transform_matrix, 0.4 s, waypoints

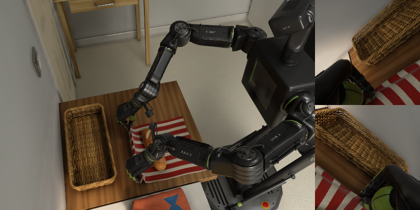R 639 -97 64, 0 0 -100, 100 0 0, 0, tips 14 37 125, 23 46 124, 5 48 125, -13 47 122, -28 49 110. L 641 134 63, -1 1 -100, -100 1 1, 0, tips 14 -38 125, 18 -50 125, 5 -48 125, -12 -47 122, -27 -49 110. Base. Camera 706 713 1156, -16 -63 -76, -97 24 0
right matrix: -0.004 1.000 -0.003 0.639 1.000 0.004 -0.001 -0.097 -0.001 -0.003 -1.000 0.064; gripper: 0.000; thumb: 0.014 0.037 0.125; index: 0.023 0.046 0.124; middle: 0.005 0.048 0.125; ring: -0.013 0.047 0.122; little: -0.028 0.049 0.110
left matrix: -0.010 -1.000 -0.008 0.641 -1.000 0.010 0.007 0.134 -0.007 0.008 -1.000 0.063; gripper: 0.000; thumb: 0.014 -0.038 0.125; index: 0.018 -0.050 0.125; middle: 0.005 -0.048 0.125; ring: -0.012 -0.047 0.122; little: -0.027 -0.049 0.110
base: 0.000 0.000 0.000

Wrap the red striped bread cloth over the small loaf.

right matrix: -0.005 1.000 -0.006 0.615 1.000 0.005 -0.003 -0.098 -0.003 -0.007 -1.000 0.076; thumb: 0.018 0.062 0.115; index: 0.019 0.035 0.119; middle: 0.005 0.042 0.121; ring: -0.013 0.048 0.122; little: -0.028 0.050 0.110
left matrix: 0.001 -1.000 -0.001 0.613 -1.000 -0.001 0.001 0.136 -0.001 0.001 -1.000 0.080; thumb: 0.018 -0.064 0.114; index: 0.019 -0.037 0.120; middle: 0.005 -0.043 0.122; little: -0.028 -0.049 0.109
